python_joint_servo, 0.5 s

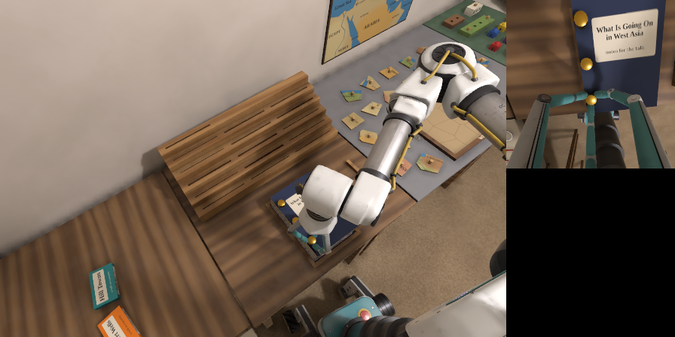R joints 94 13 -101 136 81 -82 -119, 315 86 837, 0 0 -100, -46 -89 0, 16, tips 0 -13 199, 13 7 199, -13 8 199. Torso joints 302. Base. Camera 125 276 1607, 52 -15 -84, -41 -91 -9
arm.servo_j([1.635, 0.233, -1.770, 2.376, 1.417, -1.437, -2.084])
arm.gripper.move(0.016)
arm.move_thumb(0.000, -0.013, 0.199)
arm.move_index(0.013, 0.007, 0.199)
arm.move_middle(-0.013, 0.008, 0.199)
torso.move(0.302)
base.move(0.000, 0.000, 0.000)

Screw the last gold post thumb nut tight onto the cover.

arm.servo_j([1.562, 0.239, -1.722, 2.372, 1.392, -1.513, -0.751])
arm.gripper.move(0.001)
arm.move_thumb(0.000, 0.002, 0.194)
arm.move_index(-0.009, -0.003, 0.190)
arm.move_middle(0.008, -0.006, 0.190)
